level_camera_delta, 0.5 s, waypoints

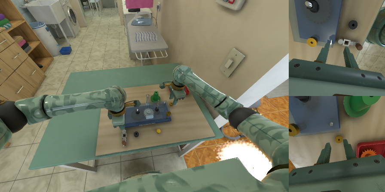R 176 532 396, 0 100 0, -26 0 97, 36. L -111 509 235, -1 100 -1, 12 -1 -99, 40. Base. Head -10 51. Camera 603, 0 78 63, 100 0 0

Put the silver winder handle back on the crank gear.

R502517506501455499500 L502510474501381501500 B500500500 E500500
